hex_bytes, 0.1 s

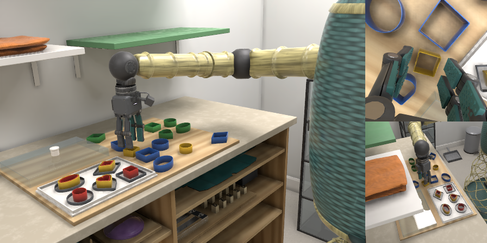R -180 403 1078, 1 100 0, -44 0 -90, 51. Camera 469, -1 31 95, 100 4 0

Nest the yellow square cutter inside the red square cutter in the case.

7FA8088318008007FF8C6
